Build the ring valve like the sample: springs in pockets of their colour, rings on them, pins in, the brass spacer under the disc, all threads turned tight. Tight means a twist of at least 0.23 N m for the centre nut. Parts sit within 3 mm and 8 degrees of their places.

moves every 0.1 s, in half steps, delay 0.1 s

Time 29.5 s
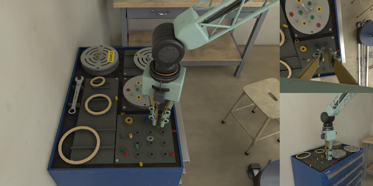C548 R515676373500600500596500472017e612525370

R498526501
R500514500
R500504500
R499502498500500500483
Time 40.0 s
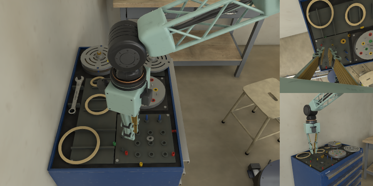C548 R489661351501600500527500596018e601539358

R473502507501426502500
R471504508500426500500
R475506508500426500500
R477506507501426502500
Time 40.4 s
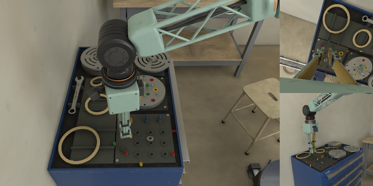C548 R483662353501600500473500596018e597545359

R481508506501426502500
R480510504501426502500
R481516506500432500500
R479528507498454501500
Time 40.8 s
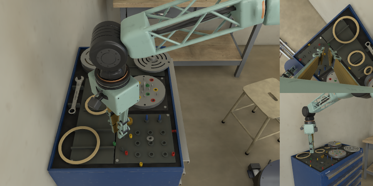C548 R479663354500600500427500569018e594551360

R479548507498478501500
R484558504
R494550500501500502500
R498530501
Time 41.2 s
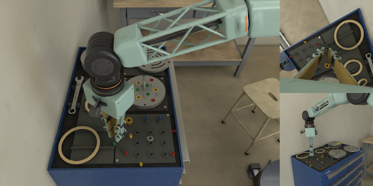C548 R476673355501600499417501556018e590559361

R500510500
R500500500
hold
hold
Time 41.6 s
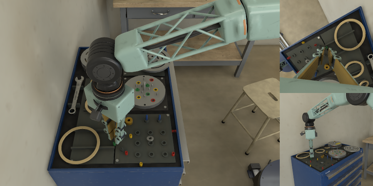C548 R475676355500600500418500557018e589560361

hold
R500500500
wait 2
R499512498
R498524496
R498526496
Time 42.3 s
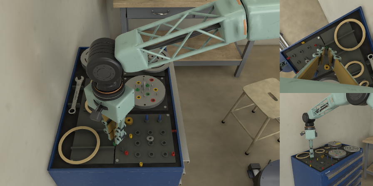C548 R475676355500600500418500557018e589560360

R499516498
hold
R500502500500500500482
hold
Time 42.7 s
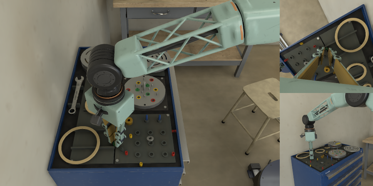C548 R475680355500600500418500557018e588562360

hold
hold
R501496502
R501474502
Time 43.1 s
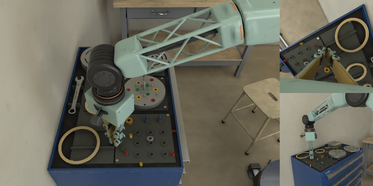C548 R475680355500600500418500557008e588562360

R502450504
R507430512
R515426526500504500500
R530438551500524500500
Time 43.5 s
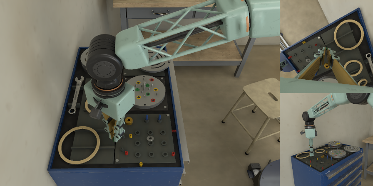C548 R476671356500600500418500557008e591557361

R541456574499546498500
R550480590499552498500
R553492593499550498500
R555498592501548497500
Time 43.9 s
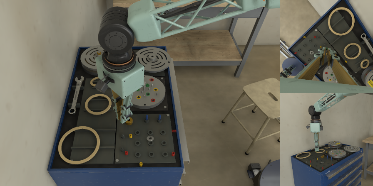C548 R483662370499600500435500576008e598544369

R553500593501548497500
R553498593501548497500
R554500594501548497500
R553502593501548497500
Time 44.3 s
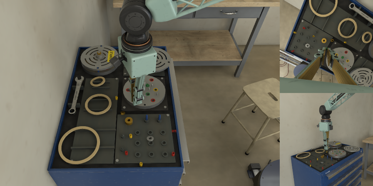C548 R495661389499600499466500594008e606534379

R550510590501548497500
R542526571501538497500
R530544551501524497500
R515552526503512497500
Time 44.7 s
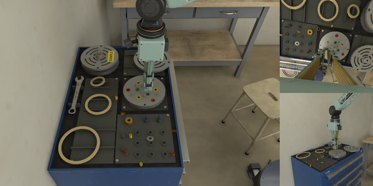C548 R505664407499600499499501600008e611529389

R505550511504504498500
R501532502
R500514500
hold
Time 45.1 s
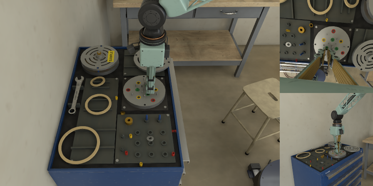C548 R507674411500600500504500600008e609532391

hold
hold
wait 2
R500504500
R500510500
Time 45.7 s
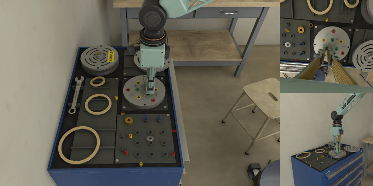C548 R507674411500600500504500600008e609532391

R500512500
R500510500
hold
R500502500
